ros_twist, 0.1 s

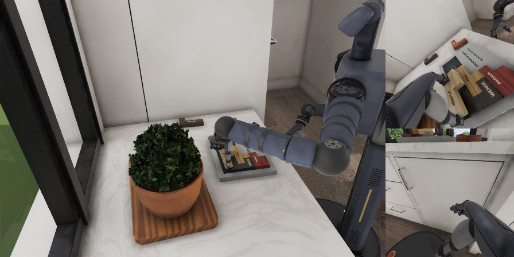R 236 -73 712, -33 49 -81, 83 56 -1, 96, tips 15 -12 123, 21 106 124, 4 106 125, -13 107 122, -28 104 102. L 434 419 958, -2 -1 -100, -57 82 1, 84, tips 16 3 125, 24 -96 125, 5 -96 125, -10 -43 56, -22 -42 51. Base. Camera 100 1248 1649, 41 -74 -53, -89 -46 -6

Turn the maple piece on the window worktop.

right_twist: {linear: {x: 0.000, y: 0.000, z: 0.000}, angular: {x: 0.00, y: 0.00, z: 0.00}}
right_gripper: {position: 0.096}
right_thumb: {thumb_x: 0.000, thumb_y: 0.000, thumb_z: 0.000}
right_index: {index_x: 0.000, index_y: 0.000, index_z: 0.000}
right_middle: {middle_x: 0.000, middle_y: 0.000, middle_z: 0.000}
right_ring: {ring_x: 0.000, ring_y: 0.000, ring_z: 0.000}
right_little: {little_x: 0.000, little_y: 0.000, little_z: 0.000}
left_twist: {linear: {x: -0.045, y: 0.057, z: 0.071}, angular: {x: 0.00, y: 0.00, z: 0.18}}
left_gripper: {position: 0.068}
left_thumb: {thumb_x: 0.000, thumb_y: 0.000, thumb_z: 0.000}
left_index: {index_x: 0.000, index_y: 0.000, index_z: 0.000}
left_middle: {middle_x: 0.000, middle_y: 0.000, middle_z: 0.000}
left_ring: {ring_x: 0.000, ring_y: 0.000, ring_z: 0.000}
left_little: {little_x: 0.000, little_y: 0.000, little_z: 0.000}
cmd_vel: {linear: {x: 0.000, y: 0.000}, angular: {z: 0.00}}
